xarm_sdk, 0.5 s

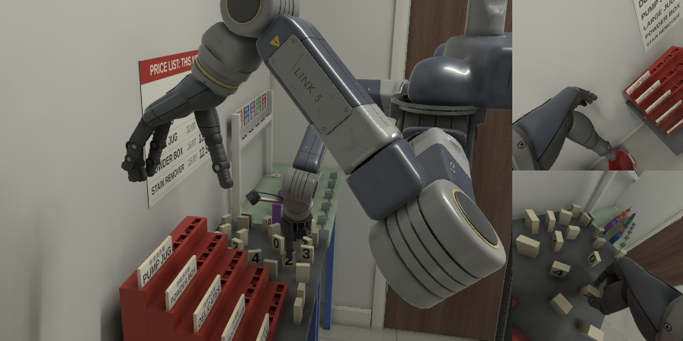R 411 -119 54, 0 0 -100, 36 -93 0, 11, tips 15 28 125, 15 64 125, 6 43 75, -10 40 66, -21 39 60. L 373 418 411, 0 0 -100, -100 0 0, 96, tips 15 12 123, 21 -106 124, 4 -106 125, -13 -107 122, -28 -104 102. Base. Camera 44 961 610, 37 -88 -30, -92 -39 0
right.set_servo_cartesian([410.6, -118.8, 54.1, 179.9, 0.1, 21.2])
right.set_gripper_position(93)
right.move_thumb(15.3, 28.4, 124.8)
right.move_index(15.2, 64.4, 125.3)
right.move_middle(6.1, 43.4, 74.8)
right.move_ring(-9.8, 40.0, 66.3)
right.move_little(-20.7, 38.8, 59.7)
left.set_servo_cartesian([373.5, 418.2, 411.2, 179.8, -0.2, -89.9])
left.set_gripper_position(850)
left.move_thumb(15.1, 12.0, 123.1)
left.move_index(21.1, -105.7, 124.2)
left.move_middle(4.0, -106.2, 125.3)
left.move_ring(-12.5, -106.9, 121.5)
left.move_little(-28.1, -104.4, 102.2)
base.move(0.0, 0.0, 0.0)

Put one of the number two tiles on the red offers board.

right.set_servo_cartesian([410.1, -119.0, 46.8, 179.9, 0.0, 21.2])
right.set_gripper_position(20)
right.move_thumb(15.3, 34.5, 124.2)
right.move_index(16.3, 57.9, 125.4)
right.move_middle(5.7, 43.9, 74.0)
right.move_ring(-9.9, 40.0, 65.4)
right.move_little(-20.4, 38.8, 59.8)
left.set_servo_cartesian([373.5, 418.2, 411.2, 179.9, -0.1, -89.9])
base.move(0.0, -0.1, 0.0)
